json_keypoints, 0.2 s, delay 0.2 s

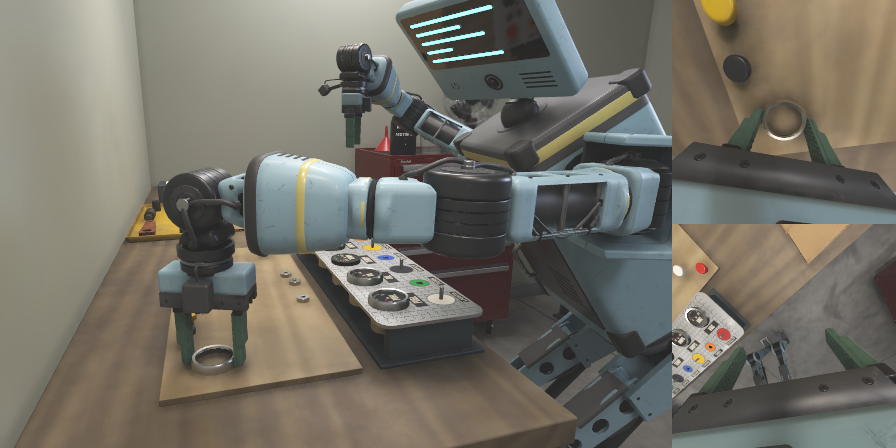R 448 -324 1077, 0 0 -100, -22 -98 0, 110. L 683 356 844, 0 -1 -100, -99 14 0, 59. Base. Camera 544 912 1152, -4 -97 -24, -100 4 0
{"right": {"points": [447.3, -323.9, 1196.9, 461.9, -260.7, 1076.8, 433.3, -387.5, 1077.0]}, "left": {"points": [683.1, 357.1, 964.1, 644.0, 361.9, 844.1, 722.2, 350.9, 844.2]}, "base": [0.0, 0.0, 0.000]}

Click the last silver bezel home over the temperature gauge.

{"left": {"points": [680.0, 353.3, 991.3, 646.9, 357.2, 871.2, 713.0, 347.9, 871.3]}, "base": [0.0, -0.1, 0.000]}
